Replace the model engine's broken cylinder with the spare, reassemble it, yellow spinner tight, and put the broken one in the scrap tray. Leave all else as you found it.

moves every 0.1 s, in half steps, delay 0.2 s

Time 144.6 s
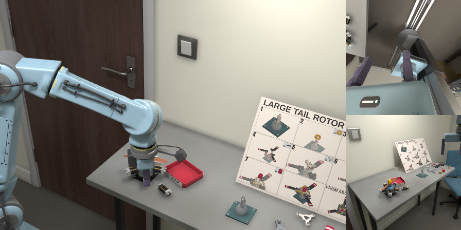C533 R487699475505600495511495401072e406623481

hold
R499504510502500496500
R499512528505500492500
R497522552509500485500
R499530576514500477500
R495534590517500471500
R497540598519500470500
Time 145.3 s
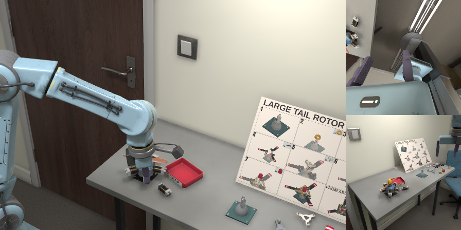C533 R487703483513599500510499401072e404623480

R496534584516502475500
R496526564514502483500
R497520550509500489500
R498518544507500491500
R497520554509500491500
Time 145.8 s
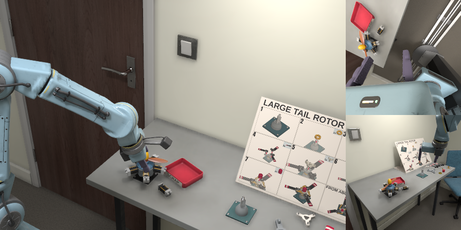C533 R486711504534593514510511401072e400622480

R495528572509500491500
R493538590509500495500e510514567
R491542598508500501500e510520585
R489542595505500507500e507526593
R489540591503498512500e505534597
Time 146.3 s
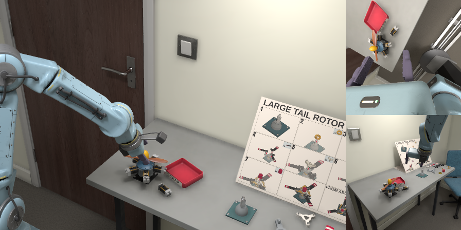C533 R485719524540589520511518402072e401624492

R488536581503498514500e501538595
R492526560501500512500e497532574
R494516538501500508500e497524548
R498508516e498512522
hold
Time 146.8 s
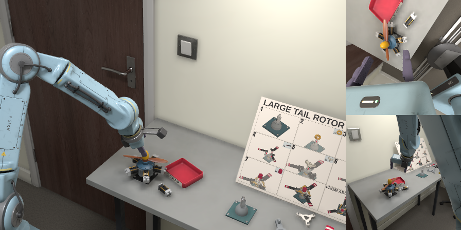C533 R482728544531592522509520403072e402633517

hold
R499502514495504510500e495518532
R497506532490510519500e489540569
R495512556483518529500
R494520568478524536500
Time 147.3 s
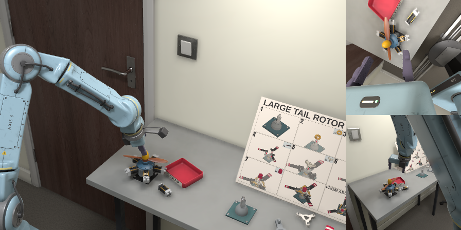C533 R482729547527594521507520402072e401636523

R494544564479524534500e523590597
R495566552481520526500e521600592
R495568530489512515500e511586571
R499556510e502560546
R500542500e495546534
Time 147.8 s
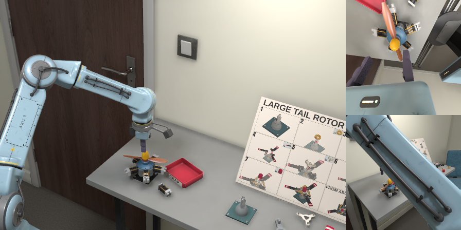C533 R480739563502600501485501401072e404658548

R500534500e493540527
R500518500e496524516
Re500506504
hold
hold
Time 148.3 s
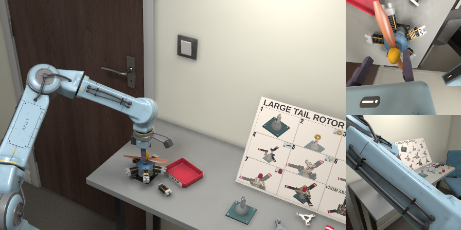C533 R480750564500600500483500401072e404670557

R500502504500500500460e497510506
R501506510500500500460e497518512
R501506510500500500460e497520512
R502502504500500500460e497516510
R500500500500500500460e497510506
R500500500500496500462
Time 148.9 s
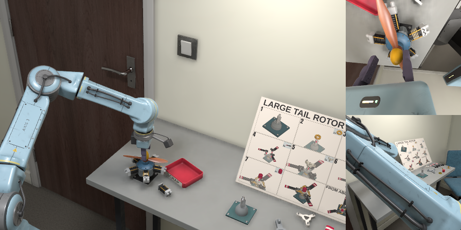C533 R480750565500600500483500401059e403673559

R502500500500476500500
R504500500500450500500
R508500501500428500500
R508500501500412500500
R510500503500402500500e536454461
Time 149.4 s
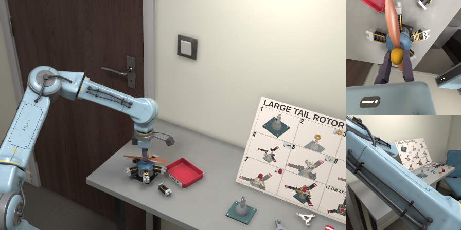C533 R481750566500600500502500400025e404672558

R508500505500398500500
R507500509500396500500
R505500509500396500500
R503500510500394500500
R501500510500394500500
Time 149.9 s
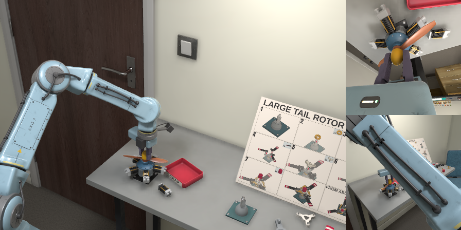C533 R483751567500600500580500441025e413662549

R499498512500394498500
R495498512500398498500
R493498509500396500500
R491498509500394500500
R489498507502394500500
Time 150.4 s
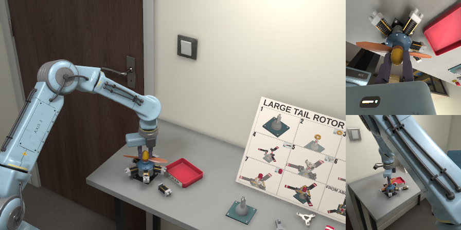C533 R484751570500600499594500535025e420656541

R489498505502396498500
R488498503500396498500
R488498501500396500500
R486498499500396500500
R486498497500396500500
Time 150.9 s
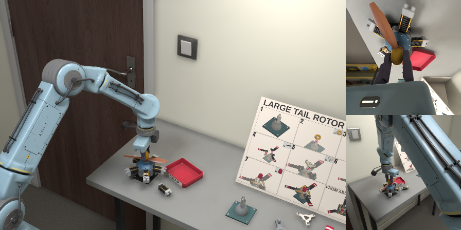C533 R482751571500600500521500598025e426652533

R488498495500396500500
R489498493500396500500
R491498491500396500500
R493498489500396498500
R495498489500396498500
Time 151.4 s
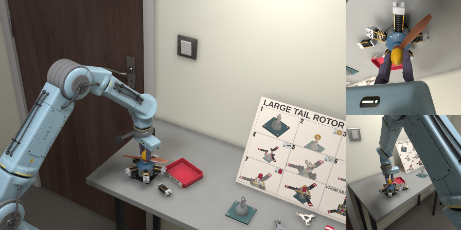C533 R479751571500600500429500571025e432649525

R497498488500396498500
R499498488500396498500
R501498488500396498500
R503498490500394498500
R505498490500396498500
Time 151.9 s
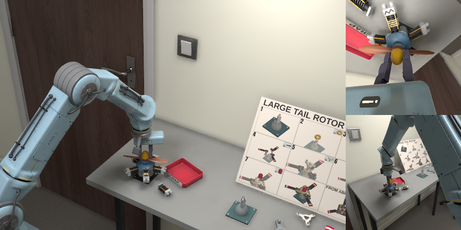C533 R478751568500600500402500480025e439648517

R507498493500394498500
R509498495500396498500
R510498497500396498500
R510498499500396500500
R508498501500410500500
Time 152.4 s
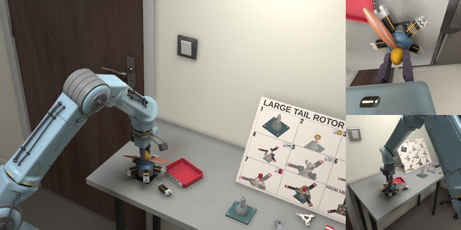C533 R480751566500600500464500407025e447650509

R506498501500430500500
R504498502500460500500
hold
hold
R498498500500500500511
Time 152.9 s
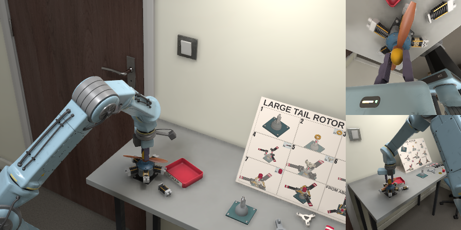C533 R482751566500600500534500406025e452653505

hold
hold
hold
hold
R500500498
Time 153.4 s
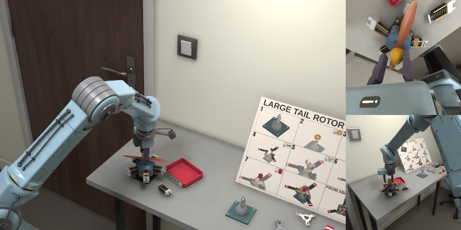C533 R482750565500600500536500407036e452653505

R501502494500502500500
R499502492500520500500
R497502494500546500500
R490500497500572500500
R486500501500592500500
R486500503502602500500
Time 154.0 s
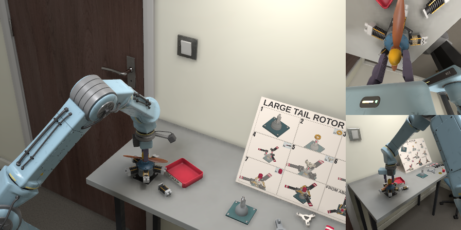C533 R482751564500600500519500402036e451652505

R485500505502606500500
R487500507500604500500
R489500511500604500500
R493500513500604500500
R495498514500604500500
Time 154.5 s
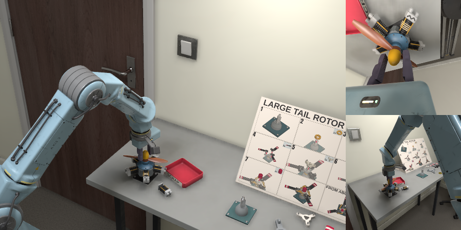C533 R478751566500600500425500433036e443648511

R496500516500604502500
R500500516500604502500
R503500514500604500500
R505500515500606500500
R509500513500604500500
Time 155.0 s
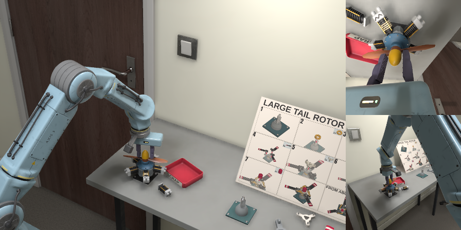C533 R477751570500600500404500527036e436648520

R513500509500604500500
R511500507500604500500
R514500505500604502500
R514500503500604502500
R514500499500604500500
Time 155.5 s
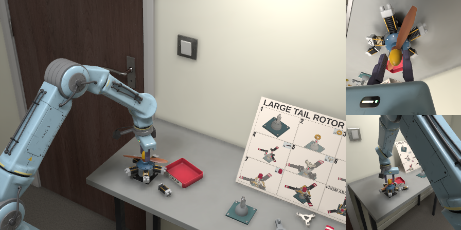C533 R479750572500600500461500592036e430650529

R514500497500604500500
R515500493500604500500
R513502491500602500500
R509500489500604500500
R507500489502604500500
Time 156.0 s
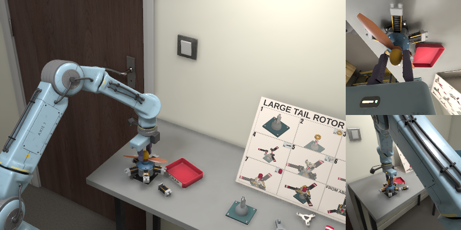C533 R484750571500600500564500577036e424654536

R505502486502604500500
R504502484500604502500
R500500484500604502500
R495500485500604500500
R493500487500602500500
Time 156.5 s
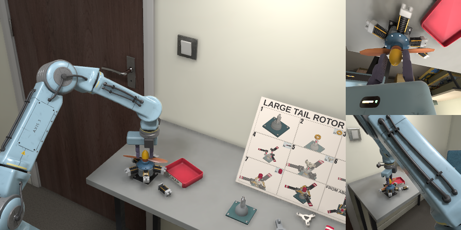C533 R485750568500600500600500498036e418658544

R491502489500604500500
R489500489500604500500
R487500493500606502500
R486500495500602502500
R488502499500588500500
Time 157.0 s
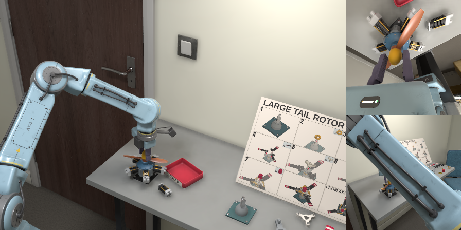C533 R483750565500600500545500411036e410664552

R492502503500568500500e471546533
R496500504500540500500e479542528
R498500502500514500500
hold
hold
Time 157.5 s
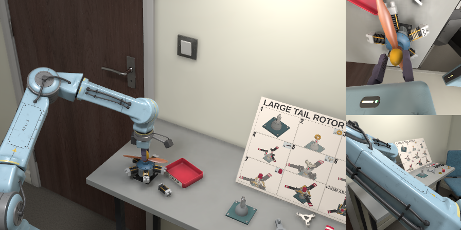C533 R480750565500600500484500401036e402675560

R502502504498498500464
R501502506e497516508
R502502504500500500500e497516508
R500500502500496500500e498508504
R502500502500476500500e502500500
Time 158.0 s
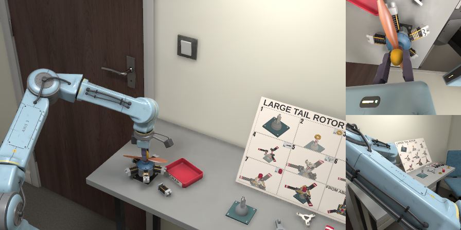C533 R480750565500600500484500401027e402676561

R504500500502452500500
R508500501502426500500
R510500503500408500500e527452466
R510500505500400500500
R507500507502396500500
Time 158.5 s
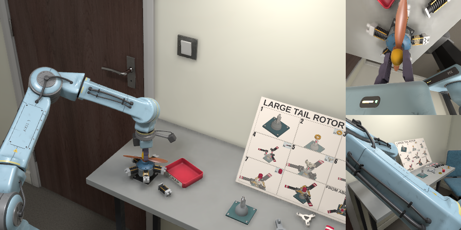C533 R482750566500600500518500402024e404674559

R507500509502396500500
R505500511500396498500
R503500510500396498500
R501500512500394500500
R499500512500396500500
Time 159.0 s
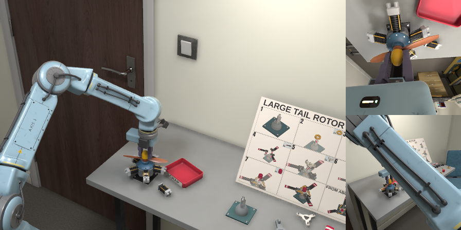C533 R484750568500600499595500469024e412663550

R497500512502396500500
R495500512502394500500
R493500509500396498500
R491500507500396498500
R489500507502394500500
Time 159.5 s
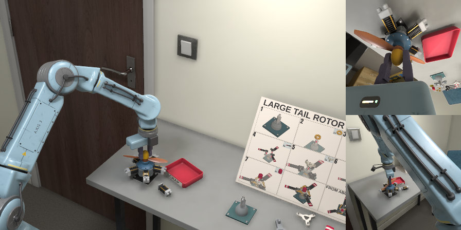C533 R484751570500600499584500555024e420657542

R489500505502396500500
R488500503500396500500
R488500499500396500500
R488500497502396500500
R488500495500396498500
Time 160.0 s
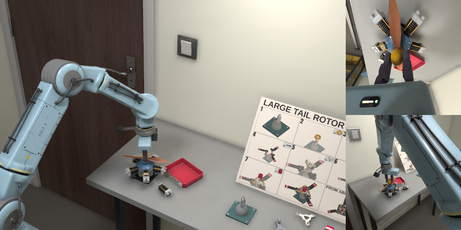C533 R481751572500600499489501599024e426652534

R490500495500396498500
R493500493500398500500
R493500491500396500500
R495500489500394500500
R497500490500394500500
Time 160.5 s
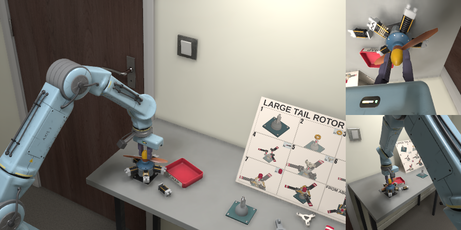C533 R478751570500600500411500546024e432649525

R499500490500396500500
R501500490500396500500
R505500490500396498500
R505500492500394498500
R507500495500396498500
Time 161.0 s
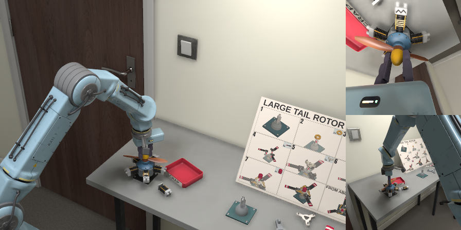C533 R478751567500600500413500450024e439648517

R509500495500396498500
R508500497500394498500
R508500499500398500500
R508500501500412500500
R506500503500436500500
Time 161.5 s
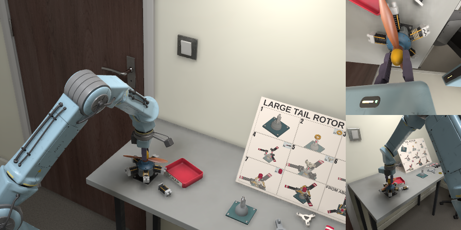C533 R481751565500600500495500400024e447650509

R502500502500464500500
hold
hold
R498500500500500500511
hold
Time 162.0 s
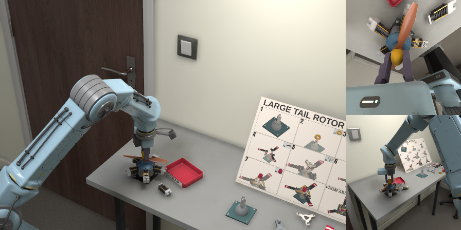C533 R482750566500600500535500406024e451652506

hold
hold
hold
R500500498
R503500494500506500500
R499500494500524500500
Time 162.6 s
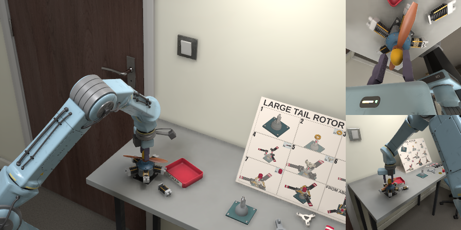C533 R482750565500600500536500407036e451652506

R494500495500548500500
R490500499500574500500
R488502499502594500500
R486500503502602500500
R485498505500604500500
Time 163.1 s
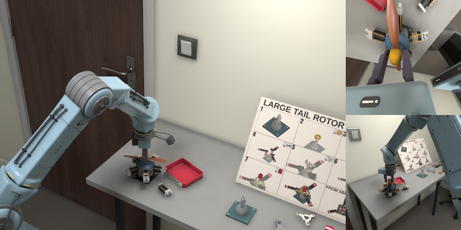C533 R481751565500600500493500400036e448650508

R487500509500604502500
R489500511500604502500
R493500513500604500500
R495500514500606500500
R497500514500604500500
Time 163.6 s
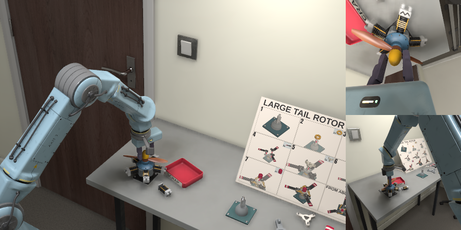C533 R477750567500600500413500451036e440648515

R501500514500604500500
R502500516500602500500
R507500515500604500500
R509500513500606500500e474510538
R511500511500604502500e474512538
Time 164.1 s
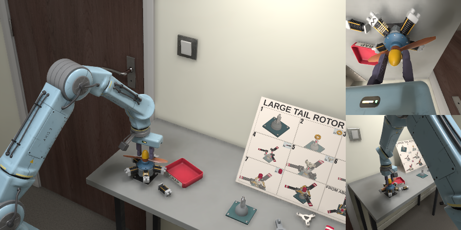C533 R477750571500600500412500547036e433648523

R511502507500604502500
R514500505500604500500
R514500501500604500500
R516500500500604500500
R516500496500604500500
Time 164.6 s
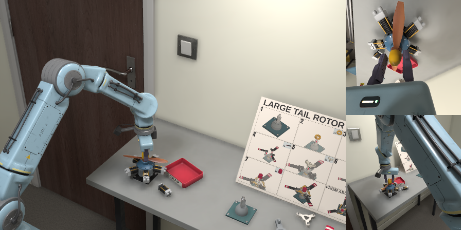C533 R480750573500600500491500600036e426652533

R513502493500606502500
R511500491502606502500
R511500489500604500500
R507500487500602500500
R505502486500604500500
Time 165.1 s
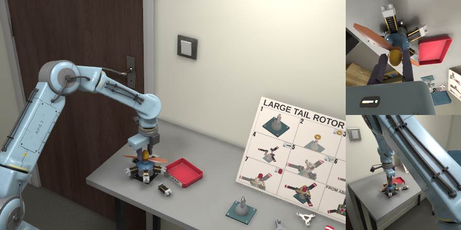C533 R484750571500600500573500568036e421656540

R503500486500604500500
R499500486500604500500
R495500485500604502500
R493502485500604502500
R491502487500602500500
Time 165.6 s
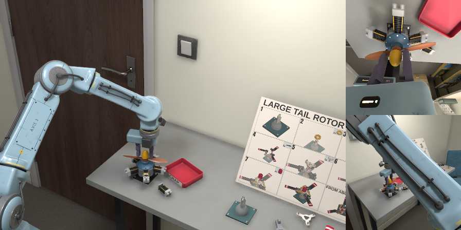C533 R485750567500600500594500467036e415661548

R489500491500604500500
R487500493500606500500
R486502495500602500500
R488500501500586500500
R492500503500564500500
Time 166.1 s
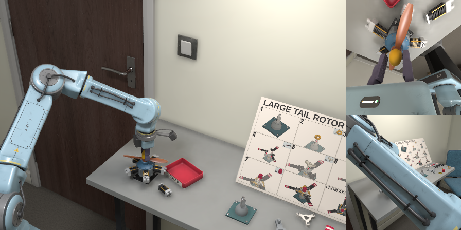C533 R482750565500600500524500403036e406670556

R496500502500536500500
hold
R500500500
hold
R500500502500500500465
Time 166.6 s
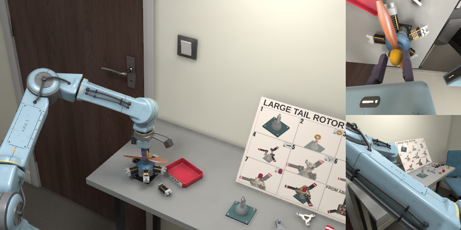C533 R480750565500600500483500401036e402676561

R500500502
R500500504
hold
R500500502500496500500
R502500500500478500500
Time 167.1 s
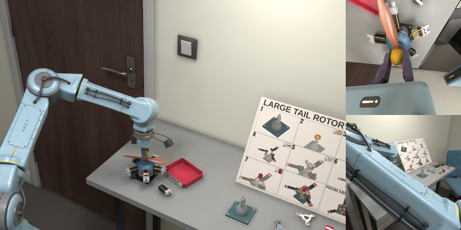C533 R480750566500600500483500401025e402676561

R504500500500454500500
R506500501500426500500
R508500503500406500500
R510500505500396500500
R507500507500394498500
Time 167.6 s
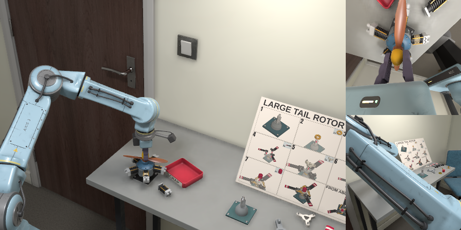C533 R482750566500600500526500403024e404672558

R507500509500394498500
R505500511500396500500
R503500512500396500500
R501498512500396498500
R497498512500396498500
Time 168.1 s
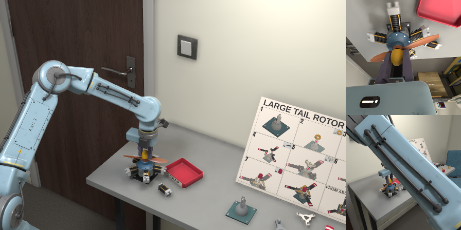C533 R484750568500600500595500469024e413662549

R495498512500394498500
R493498511500396498500
R491498509500396498500
R489498509500396498500
R489498507502396500500
